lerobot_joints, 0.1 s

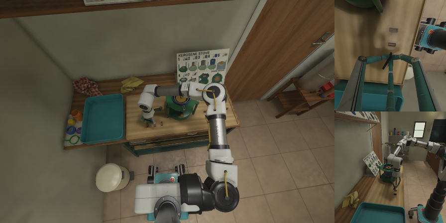R joints 106 8 -115 89 -76 66 93, 477 109 85, 2 3 -100, -95 31 -1, 1, tips 0 -9 199, 5 4 199, -4 4 198. Torso joints 339. Base. Camera 80 -4 1044, 44 -1 -90, -3 -100 0
{"j1.pos": 106.1, "j2.pos": 8.2, "j3.pos": -115.0, "j4.pos": 88.5, "j5.pos": -75.9, "j6.pos": 66.2, "j7.pos": 92.7, "grip.pos": 1, "thumb_x.pos": 0.0, "thumb_y.pos": -9.1, "thumb_z.pos": 199.4, "index_x.pos": 4.5, "index_y.pos": 4.4, "index_z.pos": 198.5, "middle_x.pos": -3.8, "middle_y.pos": 4.4, "middle_z.pos": 198.3, "t1.pos": 339.3, "forward.pos": 0.0, "left.pos": 0.0, "turn_left.pos": 0.0}

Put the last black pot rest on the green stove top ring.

{"j1.pos": 110.9, "j2.pos": 16.2, "j3.pos": -115.2, "j4.pos": 95.8, "j5.pos": -74.9, "j6.pos": 63.4, "j7.pos": 101.2, "grip.pos": 8, "thumb_x.pos": 0.0, "thumb_y.pos": 8.7, "thumb_z.pos": 192.7, "index_x.pos": -13.3, "index_y.pos": -7.9, "index_z.pos": 189.5, "middle_x.pos": 12.9, "middle_y.pos": -7.9, "middle_z.pos": 189.3, "t1.pos": 339.0, "forward.pos": 0.0, "left.pos": -0.2, "turn_left.pos": 0.0}
